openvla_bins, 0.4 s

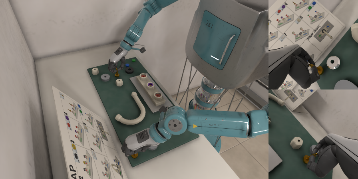R -97 -94 1004, -10 74 66, -81 32 -49, 0, tips 18 36 106, 19 55 107, 6 43 73. L -1 231 677, -11 72 68, 97 -8 24, 0, tips 18 -35 106, 19 -53 107, 7 -44 71. Base. Camera 1480, 3 -71 -70

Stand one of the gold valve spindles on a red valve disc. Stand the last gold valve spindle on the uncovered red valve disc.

174 121 100 127 138 138 0 128 129 128 128 127 128 128 128 126 143 92 146 126 157 158 1 128 126 128 128 129 128 128 128 125 128 128 128
